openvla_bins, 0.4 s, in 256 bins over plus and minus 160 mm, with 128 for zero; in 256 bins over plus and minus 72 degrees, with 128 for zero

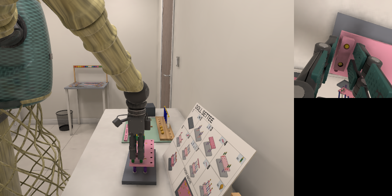R -37 202 715, 0 97 25, 3 -25 97, 29. Base. Camera 493, 0 -97 -25

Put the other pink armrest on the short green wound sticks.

127 105 132 129 124 128 65 128 128 128
